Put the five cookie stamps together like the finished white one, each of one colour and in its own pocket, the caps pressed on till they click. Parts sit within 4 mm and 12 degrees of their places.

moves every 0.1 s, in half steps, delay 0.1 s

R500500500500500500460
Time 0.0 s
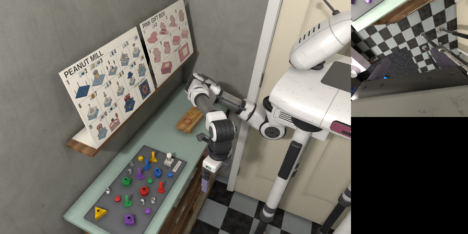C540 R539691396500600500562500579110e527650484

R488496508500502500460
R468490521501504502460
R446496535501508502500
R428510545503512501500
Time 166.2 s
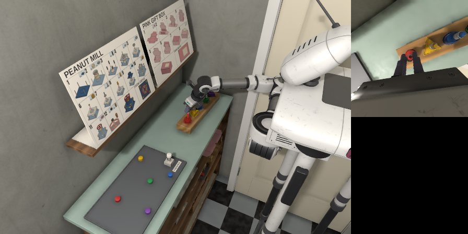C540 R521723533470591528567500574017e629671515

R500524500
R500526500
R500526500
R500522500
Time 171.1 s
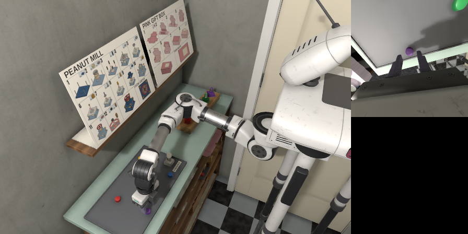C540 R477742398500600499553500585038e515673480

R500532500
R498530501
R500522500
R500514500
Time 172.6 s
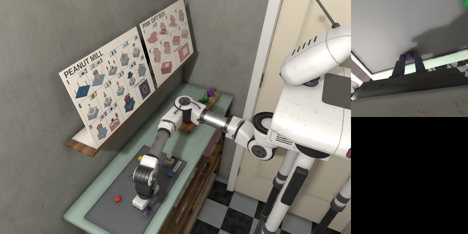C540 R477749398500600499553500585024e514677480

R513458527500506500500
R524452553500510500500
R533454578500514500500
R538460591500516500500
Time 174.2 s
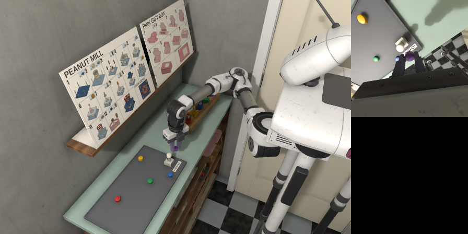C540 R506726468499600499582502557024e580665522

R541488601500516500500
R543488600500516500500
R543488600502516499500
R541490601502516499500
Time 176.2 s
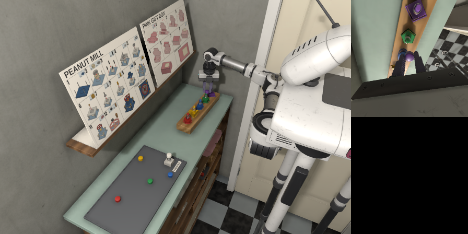C540 R551719577499600499600501501024e621670519

R534514584502514499500
R526516565502512499500
R519516547502508499500
R509510525
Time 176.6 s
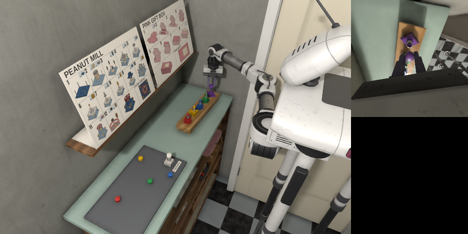C540 R559722594499600499599501490024e612672521

R502502508
R498500501
hold
hold
hold
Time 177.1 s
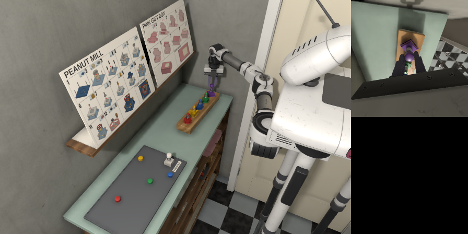C540 R560724598499600500599501488024e610673522

R498508501
R498514501
R500516500498500501500
R500512500
R500510500
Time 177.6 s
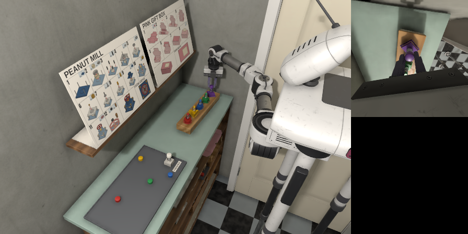C540 R560726598499600499599501488024e609674522

R500508500
hold
hold
hold
hold
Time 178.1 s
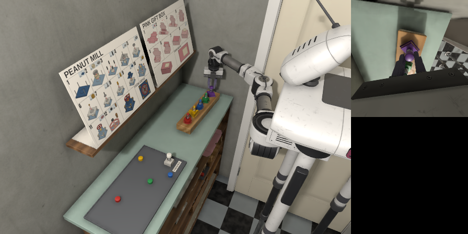C540 R560727598499600499599501488024e609675522

R500502500500500500511
hold
hold
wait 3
R498488496500500500503
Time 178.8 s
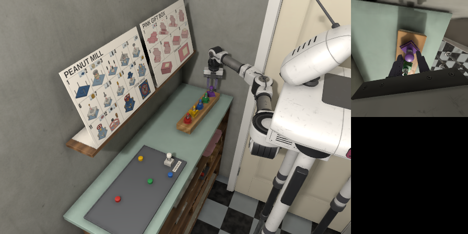C540 R560728598499600499599501488035e610675522

R493466488
R481456465
R465464435
R455478413
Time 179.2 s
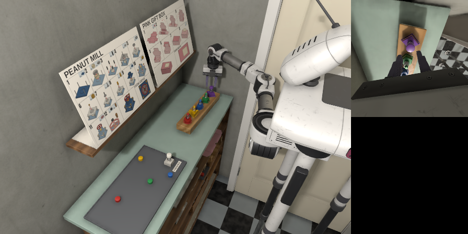C540 R557721592499600499599501488038e611672521

R449486402
R448490401
R448494401
R448496401
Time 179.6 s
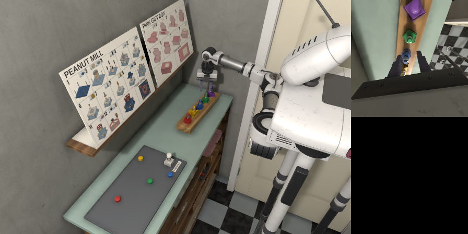C540 R546718572499600500599501488038e619669519

R447496402
R447498402e496502502
R446500400e488498504
R447502402e482496505
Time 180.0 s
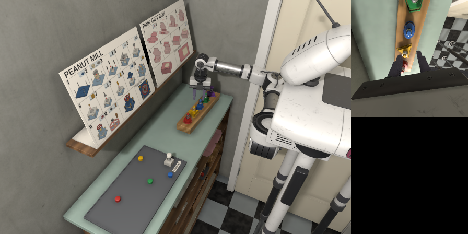C540 R535718550499600500599501488038e620667518

R448502401
R448504401
R448504401500498500500
R449506402
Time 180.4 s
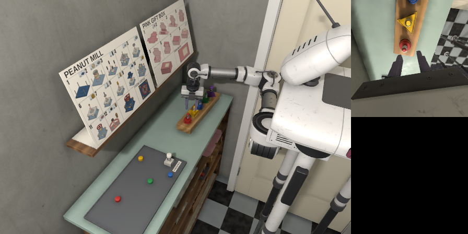C540 R524718528499600500599501488038e616666519

R448506403
R448508403
R448510401
R448510401
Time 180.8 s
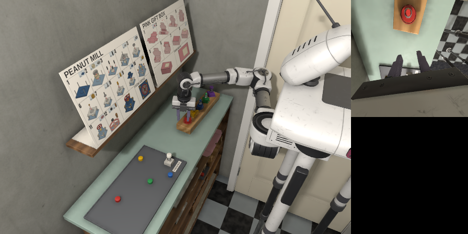C540 R513720507500600500599500489038e605664521

R449512402
R449514402
R449514402
R448516403
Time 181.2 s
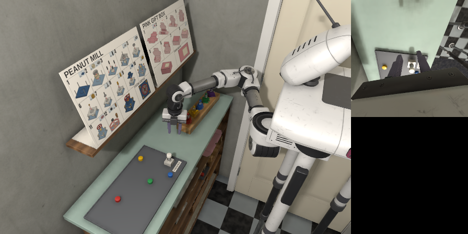C540 R502722486500600500599500489038e588663522

R448518403
R449520402
R450524404
R450528404
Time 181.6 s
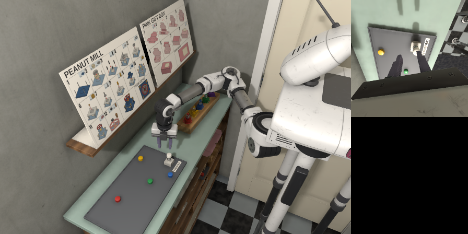C540 R491727465500600500599500489038e567662518

R451532406
R452536412
R458542418
R466542432
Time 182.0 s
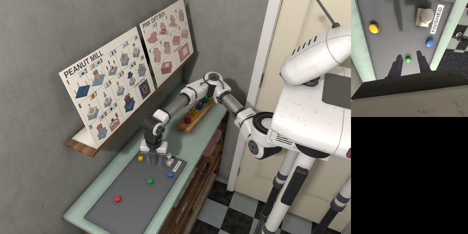C540 R481734445500600500599500489038e547665510

R474538453
R485528472
hold
R501502497
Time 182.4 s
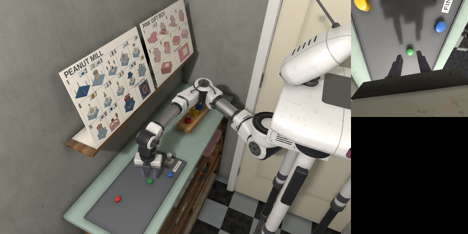C540 R476741436500600499599500489038e536669503

hold
hold
R500512500
R500526500502500499500
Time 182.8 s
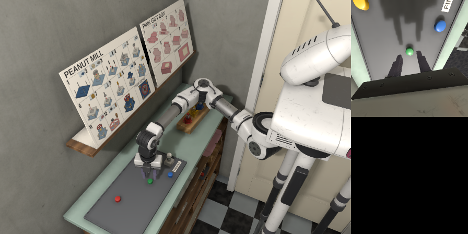C540 R476741435500600499599500489038e535669503

R500532500
R500530500
R502522499
R500514500
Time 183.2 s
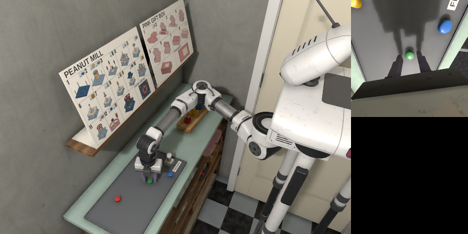C540 R477748435500600500599500489038e534672503

hold
R500502500
R500500500500500500462
hold
hold
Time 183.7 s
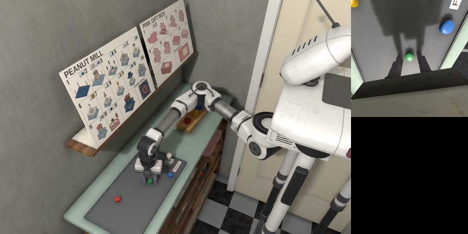C540 R476749435500600500599500489038e534673503

hold
hold
hold
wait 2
R505476509
